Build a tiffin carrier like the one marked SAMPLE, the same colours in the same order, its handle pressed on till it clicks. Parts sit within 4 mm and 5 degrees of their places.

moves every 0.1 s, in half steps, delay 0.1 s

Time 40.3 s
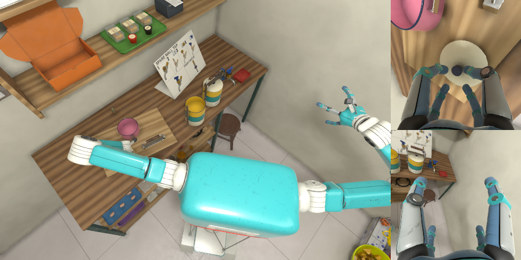C561 R642669374492549587599512502126t500427623i572500623m500572623r428500623e694688296 L400795369468592523594528518041t500527623i528500623m500473623r472500623e405681327

L500500500
hold
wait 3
L502498501
hold
hold
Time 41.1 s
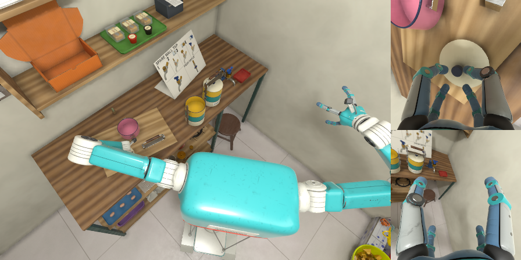C561 R642669374492549587599512502126t500427623i572500623m500572623r428500623e694688296 L400796369468592523594528518041t500527623i528500623m500473623r472500623e404681327

hold
L499514504
L498530506500498500500
L495534507
L493526506
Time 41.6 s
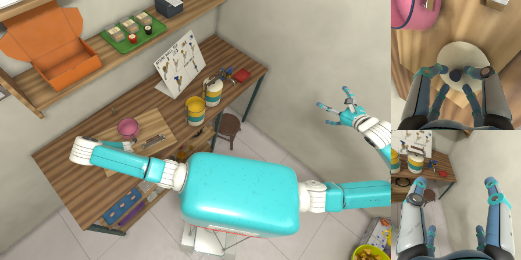C561 R642669374492549587599512502126t500427623i572500623m500572623r428500623e694688296 L400801370468592523594528519041t500527623i528500623m500473623r472500623e403687329

L495514502
hold
Lt500501500
Lt500496500i496500500m500505500r503500500
Lt500495500i495500500r504500500
Li495500500m500506500
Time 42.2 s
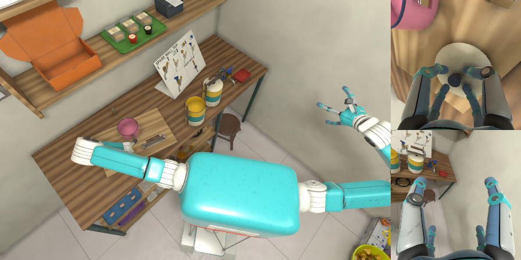C561 R643669374492549587599512502126t500427623i572500623m500572623r428500623e694688296 L399803371468592523594528519037t500525623i526500623m500475623r474500623e403689329

Lt500496500i495500500m500506500r504500501
Lt500496501i495500500m500506500r503500501
Lt500496501i495500500m500501500r504500501
Lt500495500i494500500m500500499r504500500
Lt500494500i494500500r505500500
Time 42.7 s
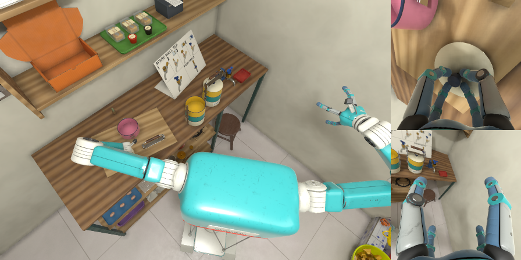C561 R643669374492549587599512502126t500427623i572500623m500572623r428500623e694688296 L399803371468592523594528519025t500518624i519500624m500479624r480500623e403689329

Lt500496500i499500499r505500500
Lt500491495i484500492m500517493r514500494
Lt500481488i471500481m500531482r527500483
Lt500478484i466500475m500535477r531500477
L500498500t500483489i472500481m500529482r525500483
hold
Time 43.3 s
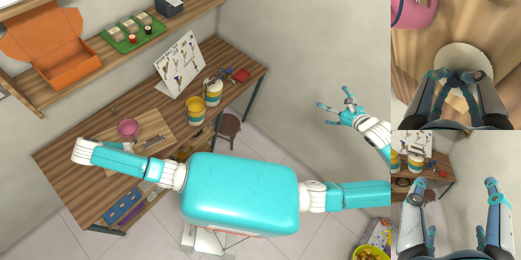C561 R643669374492549587599512502126t500427623i572500623m500572623r428500623e694688296 L399803371468592523594528519020t500513622i517500623m500480623r484500622e403689329

Lm500530482
Li472499482r524499484
hold
L500492500
L500472500
L505446504i472499482r525499484
L520424514499504497500t500484491i472499482m501530482r525499484
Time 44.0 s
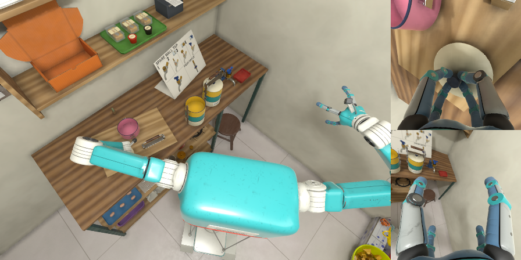C561 R642669374492549587599512502126t500427623i572500623m500572623r428500623e694688296 L400798371468592523594528519020t500513622i517500623m500480623r484500622e404684328

L537410525500508496500t500483489i470499480m501531480r526499482
L552412537498512495500t500481487i467499476m501534477r529499479
L562422544498516495500t500478486i465499473m501537474r532499476
L569432548498518495500t500478485i464499471m501538472r533498474
L572438552496518494500i464498471m501538472r533498474
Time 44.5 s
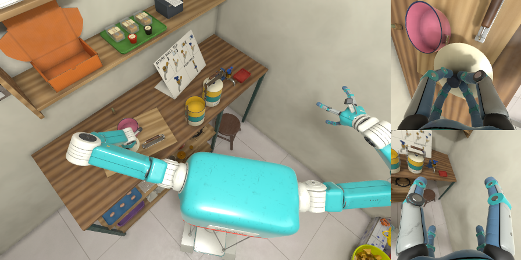C561 R642669374492549587599512502126t500427623i572500623m500572623r428500623e694688296 L414776381475594525597524507019t500513622i517500623m500480623r484500622e408672324

L575440555496518494500i464498471m501538472r533498474
L579444556498518495500i464498471m501538472r533498474
L579446556499520497500i464498471m501538472r533498474
L579448556499522497500i464498471m501538472r533498474
L579448556499522497500i464498471m501538472r533498474
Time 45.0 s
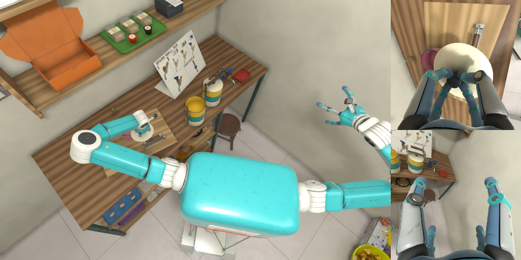C561 R642669374492549587599512502126t500427623i572500623m500572623r428500623e694688296 L436762397483595526597520488019t500513622i517500623m500480623r484500622e406679330

L580450555498522499500i464498471m501538471r533498474
L582452555498524499500i464498471m501538471r533498474e507558571
L581454557498526499500i464498471m501538471r533497474
L583456558500526500500i464497471m501538472r533497474
L583460556499528502500i464497471m501538472r533497474
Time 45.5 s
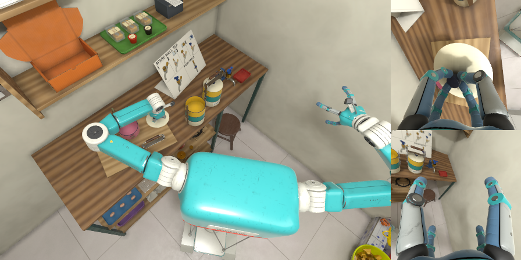C561 R643669374492549587599512502126t500427623i572500623m500572623r428500623e694688296 L458750412490596527592519465019t500513622i517500623m500480623r485500622e409695350

L585460557499530502500i464497471m501538472r533497474
L585462557500530500500i464497471m501538472r533497474
L585466557500530500500i464497471m501538472r533497474
L587468557502530501500i464497471m501538472r533497474
L587474557502532501500i464497471m501538472r533497474
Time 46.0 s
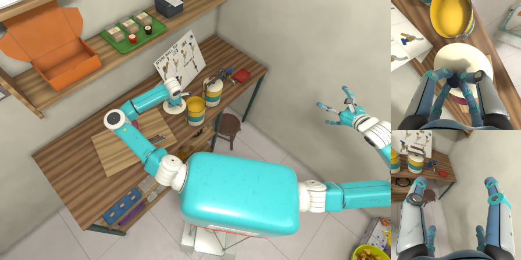C561 R642669374492549587599512502126t500427623i572500623m500572623r428500623e694688296 L481741429498596528578519441019t500513622i517500623m500480623r484500622e424702373

L589480558502532501500t500479486i463497470m501538472r533497474
L589492558502532501500i463497470m501538472r533497474
L584504554504532500500i463497470m502538472r533497474
L562526539504524500500i463497470m502538472r533497474
L538540523503516499500i463497470m502538472r533497474
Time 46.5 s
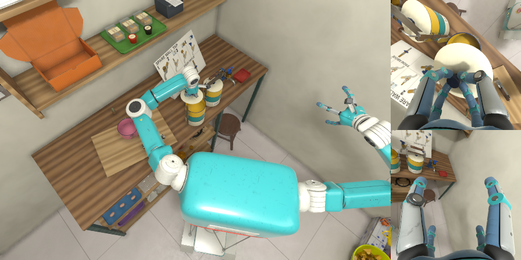C561 R643669374492549587599512502126t500427623i572500623m500572623r428500623e694688296 L504742443505595529559521422019t500513622i516500623m500480623r484500622e443705386

L515530510i463497470m502538471r533496474
L504508501i463497470m502538471r533496474
Li463497470m502538472r533496474
Li463497470m502538472r533496474
Lt501480487i463496470m502538472r533496474
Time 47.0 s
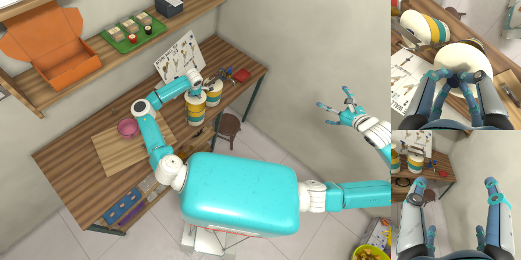C561 R643669374492549587599512502126t500427623i572500623m500572623r428500623e694688296 L506746445507595529556521420019t500513622i516500623m500480623r484500622e445707387

Li463496470m502538472r533496474
Li463496469m502538471r533496474
L499496497i463496469m502538471r533496474
Li463496469m502538471r533496474
Li463496470m502538472r533496474
Li463496469m502538472r533496474
Li463496469m502538471r533496474
L501500498504500500500i463496469m502538471r533496474
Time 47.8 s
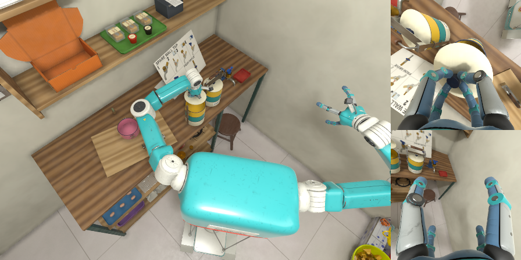C561 R643669374492549587599512502126t500427623i572500623m500572623r428500623e694688296 L506746445507595529556521420019t500513622i516500623m500480623r484500622e445707387

L501508496511500498500i463496469m502538471r533496474
L502518494511500498500i463496469m502538471r533496474
L501522496507500498500t501481488i463496469m502538472r533496474
L501526498504500500500i463496469m502538472r533496474
L500530500i463496469m502538471r533495474
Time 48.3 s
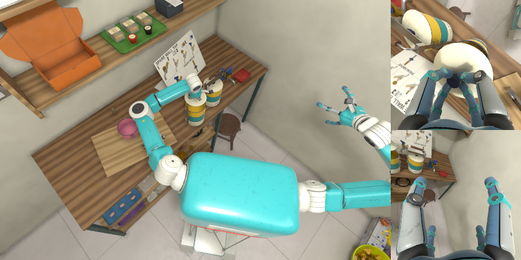C561 R642669374492549587599512502126t500427623i572500623m500572623r428500623e694688296 L506751444508593536557525422019t500513622i516500623m500480623r484500622e442711386

L500536500i463496469m502538471r533495474
L501542498t501481488i463496469m502538471r533495474
L501542498t501481488i463496469m502538471r533495474
L501534498t501481488i463496469m502538471r532495474
L498526499t501481488i463496468m502538471r532495474
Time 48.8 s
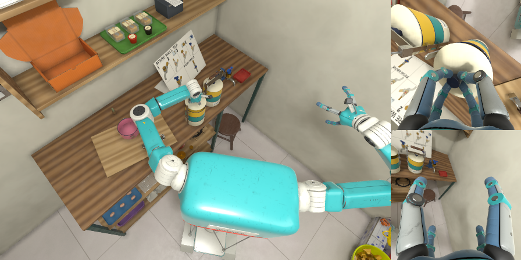C561 R643669374492549587599512502126t500427623i572500623m500572623r428500623e694688296 L506762444508593536557526422019t500513622i516500623m500480623r484500622e442716385

L498520499t501481488i463496468m502538471r532495474
L499512497i463495470m502538472r532495475
L501504498i464495471m502538472r532495475
L501498498i464495470m502538472r532495475
Li463495469m502538472r532495475
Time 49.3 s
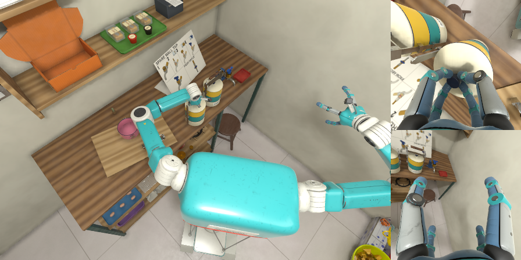C561 R643669374492549587599512502126t500427623i572500623m500572623r428500623e694688296 L506766444508593537557526422019t500513622i516500623m500480623r484500622e442718384

Lt501482489i463495469m502538472r532495475
Lt500490495i478498488m501522489r518498490
Lt500499500i499500500m500501500r501500500
Lt500501500i501500500m500499500r499500500
Lt500502500i502500500m500498500r498500500
Lt500503499i503500499m500497499r497500499
Lt500508500i506500500m500495500r493500500
Lt500508501i506500500m500495500r492500501
Lt500508501i504500500m500498500r491500501
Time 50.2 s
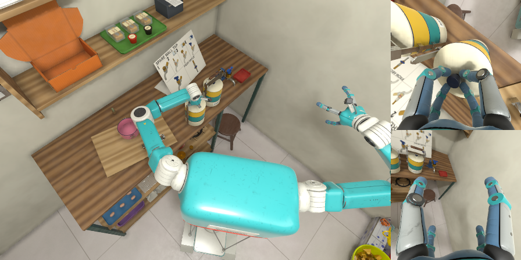C561 R643669374492549587599512502126t500427623i572500623m500572623r428500623e694688296 L506766444508593537557526422033t500520622i523500623m500474623r479500622e442718384

Lt500507501m500501500r492500501
Lt500506501r493500502
Lt500505501r494500502
Lt500503501r497500502
Lt500496499i493500498m500507498r504500499
Lt500490496i485500494m500515494r512500495
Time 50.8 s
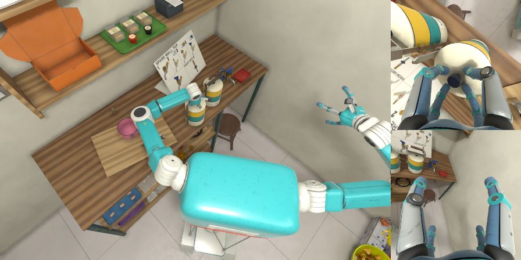C561 R643669374492549587599512502126t500427623i572500623m500572623r428500623e694688296 L506765444508593537557526422038t500526623i525500623m500475623r474500622e442717384

Lt500486495i480500491m500520491r519500492
L500482500t500491496i487500493m500514493r514500494
L501450498t500501500i497500498m500503498r503500499
L493430495503494497500t500512503i512500503m500489503r490500503
L480434490509486493500t500523503i524500503m500476503r477500503
